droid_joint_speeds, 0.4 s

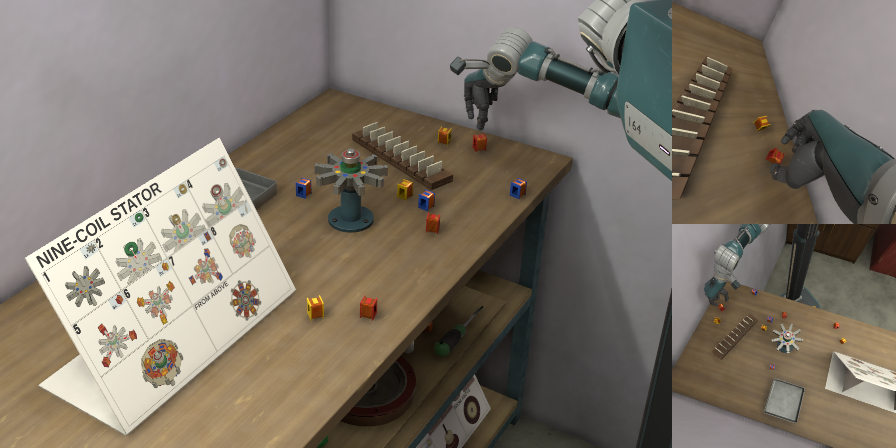R joints -42 17 68 109 21 -73 44, 56 -638 887, 0 1 -100, -3 -100 -1, 21, tips 15 22 124, 15 72 126, 7 43 74, -10 40 66, -21 39 60. Torso joints 783. Base. Camera 895 1049 1858, -25 -80 -55, -95 30 -1

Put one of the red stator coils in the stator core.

[0.02, -0.05, 0.02, -0.23, -0.02, 0.20, -0.02, 0.78, 0.000, 0.000, 0.000, 0.000, 0.000, 0.000, 0.000, 0.000, 0.000, 0.000, 0.000, 0.000, 0.000, 0.000, 0.000, 0.000, 0.000, 0.000, 0.000]
